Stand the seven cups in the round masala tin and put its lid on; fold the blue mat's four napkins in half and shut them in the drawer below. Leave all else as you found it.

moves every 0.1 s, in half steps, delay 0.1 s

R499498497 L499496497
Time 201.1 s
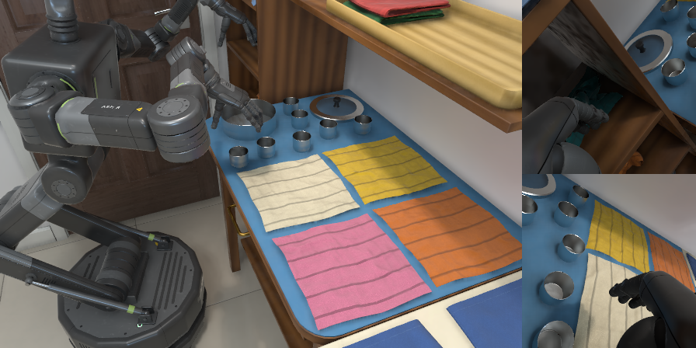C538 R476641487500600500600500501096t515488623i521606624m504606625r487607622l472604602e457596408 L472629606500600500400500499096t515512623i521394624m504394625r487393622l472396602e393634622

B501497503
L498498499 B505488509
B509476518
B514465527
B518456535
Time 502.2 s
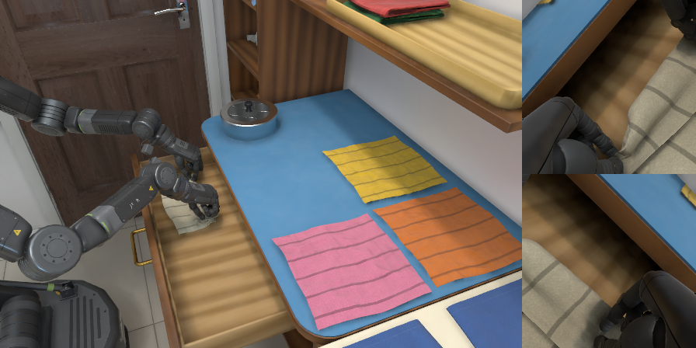C538 R451702465502600501587497549000t515539625i517556626m506543574r491540566l478539560e391648383 L435702509503600499400503501000t515460625i516445626m506456573r490460566l478461559e332652524

Rt500505500i500495500 Lm500500497
Rt500506500i501495499 Lm500500497r500500497l501499497
Ri501493498 Lt501489496m500500497r500500497
Ri500497499 Lm500500497l500500498
Rt501508497i501493498m500500499r500500499l500500499 Lm500500497r500500497l500500498
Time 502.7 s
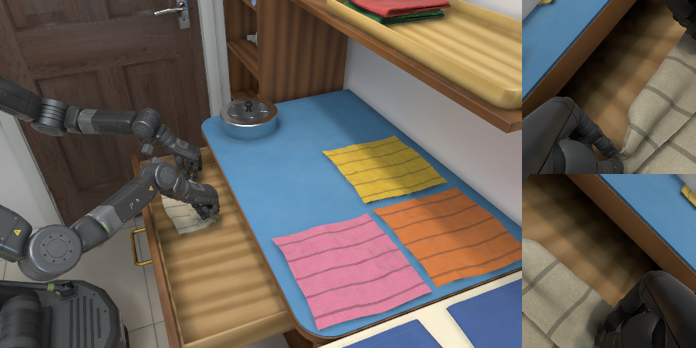C538 R451702465502600501587497549000t515540626i517551626m506544574r491540566l478539560e391648383 L435702509503600499400503501000t515461625i516446626m506456568r490460561l479460555e333652524

Rt501514495i502488495m500500497r500500497l501500497 Lm500500497l500500498
Lm500500497r500499497l500499498
Rm500500497r500500497l501501497 Lm500500497l500499498
Rm500500497r500500497l501500497 Lr500499498
Rm500500497 Lm500499498r500499499l500499499
Rm500500497r499500497l500500498 Ll500499499
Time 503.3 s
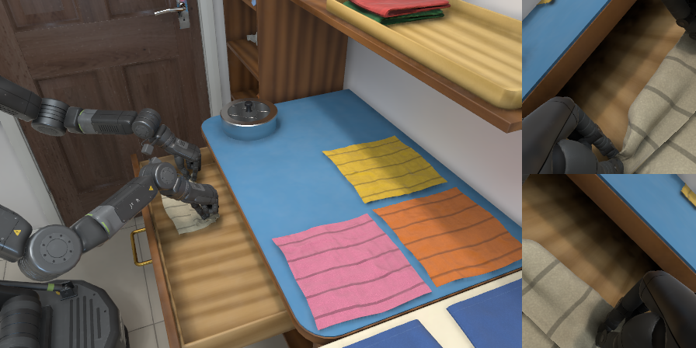C538 R451702465502600501587497549000t514542625i517552625m506544570r491540561l479539555e391648383 L435702509503600499400503501000t515461625i516446626m506456564r490459557l478459552e332652524

Rm500500497r499500497l500500498 Lm500499499r499499499
Rm500500497l500500498 Lr499499499
Rm500500497r500501498l500501498
Rm500500497 Lr500499499
Rm500501498r500501499l500501499
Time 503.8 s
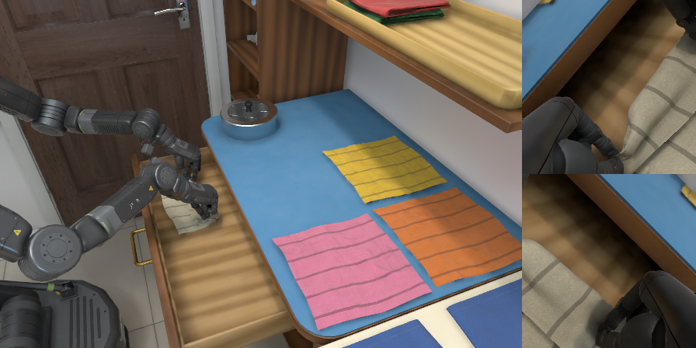C538 R451702465502600501587497549000t514542625i517552625m506544564r490541558l479540552e391648383 L435702509503600499400503501000t515461625i516446626m506455563r490457556l478458551e332652524

Rr500501499l500501499
Rm500501499
Rr500501499l500501499
Rr500501499
Rr500502499
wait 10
R498492499t501509497i501491497m500500501r499500501l500500501
R498488499t500492501i499508501m500501503r499499502l500500503
R496484498t500475501i498526501m500499506r500498505l501498506
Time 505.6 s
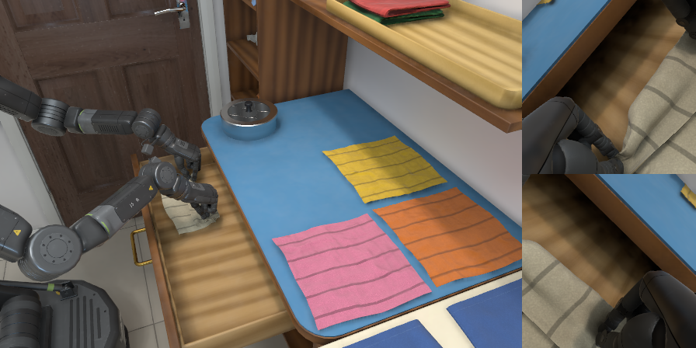C538 R451701465502600501587497549000t514541625i516553626m506545564r490543557l478542552e391648383 L435702509503600499400503501000t515461625i516446626m506455563r490457556l478458551e333652524

R494480498t501471500i498530500m500497507r500498508l501497507
R493480497t500475498i499525499m500499505l500499503
R493482495501500498500r500499505l500500502
R492488494503500493500t500494499m500501504r500500502l500500502
R489494491507500490500l501500502
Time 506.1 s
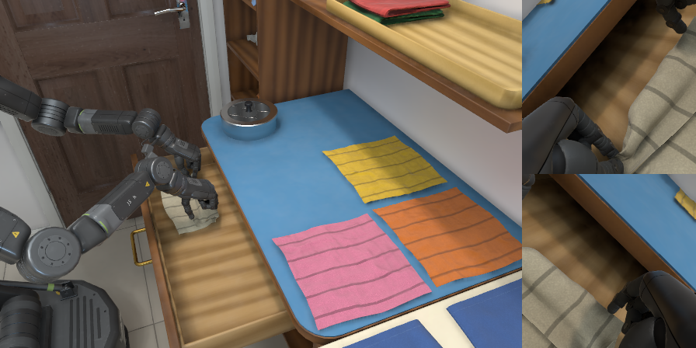C538 R450697464505600502587495549039t515510624i515584625m506544572r490540565l478540558e390648380 L435702509503600499400503501000t515461625i516446626m506455563r490457556l478458551e332652524

R486498492507500490500r500500501
R486498492507500488500l501500501
R488498493507500488500
R487498490507500488500
R487498490506500487500
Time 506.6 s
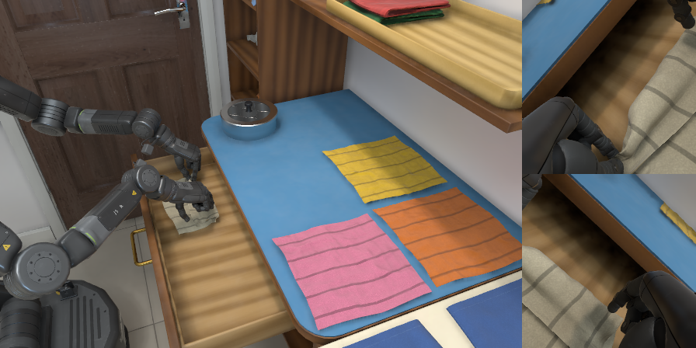C538 R447696462515598509586482548040t515509625i515584625m506544574r490540566l479539560e386652374 L435702509503600499400503501000t515461625i516446626m506455563r490457556l478458551e333652524

R486498492507500488500
R488498493507500490500
R489498491507500490500
R490500493506500492500
R493504497502500494500
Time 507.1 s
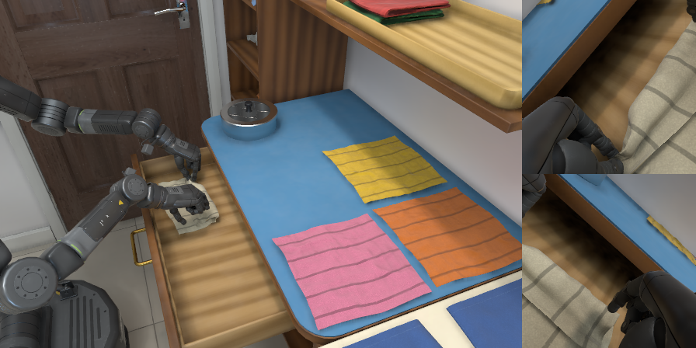C538 R444697461525596515583471547040t515509625i515584625m506544574r490540567l479539560e380655369 L435702509503600500400503501000t515461625i516446626m506455563r490457556l478458551e333652524

R496506498502500496500
R498508499
R498508499
R500508500
R498506499
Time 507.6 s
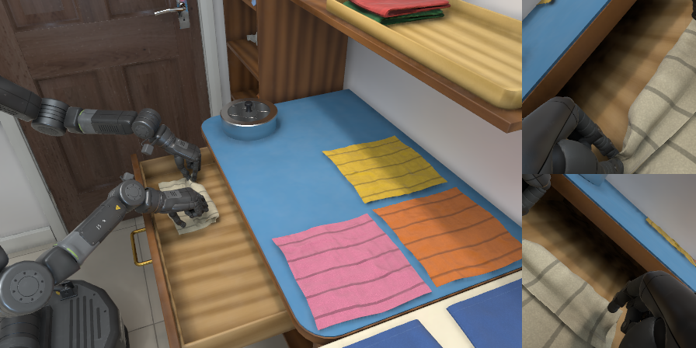C538 R444699460527595515583469547040t515509625i515584625m506544574r490540567l479539560e379656369 L435702509503600500400503501000t515461625i516446626m506455563r490457556l478458551e333652524

R498504499
hold
hold
L498496499
L498492499500498500500
L498486499501494498500
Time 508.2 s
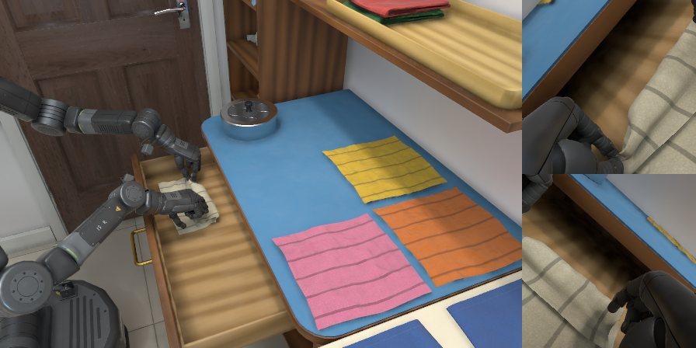C538 R444700460526595515583470547039t515510624i515584625m506544574r490540567l479539560e379657369 L435701509503600500400503500000t515461625i516447626m506455563r490457556l478458551e332652524

L496482498501492498500
L496480498501492498500
Rt500499500 L496480498501492498500
L495482496501492498500
L495482496501492498500
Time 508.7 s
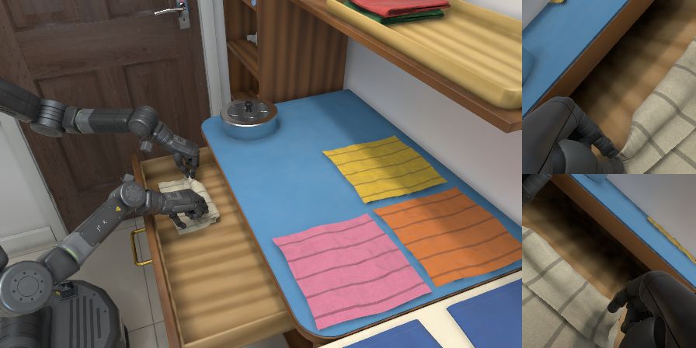C538 R444700460526595515583470547040t515510624i515584625m506544574r490540567l479539560e379657369 L435697509505600500400505493000t515461625i516447626m506455563r490457556l478458551e331653524

L493482495500494500500
L492484494500494500500
L490486493500494500500
L488486493500496500500
L488486493500496500500
